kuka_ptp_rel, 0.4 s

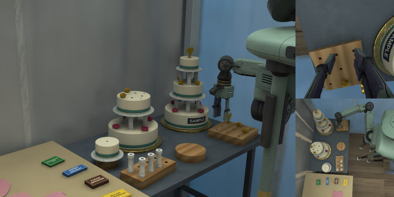R joints 80 98 -82 121 -79 92 -53, 615 -132 124, 1 0 -100, 100 8 1, 42. Torso joints 612. Base. Camera -648 1083 727, 81 -51 -30, -53 -85 2

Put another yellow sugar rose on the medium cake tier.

PTP_REL {A1 13.23, A2 -2.10, A3 -0.47, A4 1.95, A5 -1.92, A6 0.37, A7 -11.47}
